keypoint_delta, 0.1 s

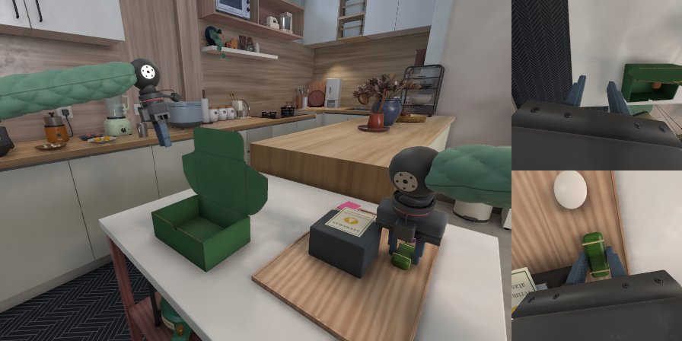R 320 336 436, 18 97 18, 72 0 -69, 34. L -294 150 758, 17 99 0, 61 -11 -78, 40. Base. Camera 364, 0 31 95, 100 1 0

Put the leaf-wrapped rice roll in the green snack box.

R500500500503500497497500503 L500500500
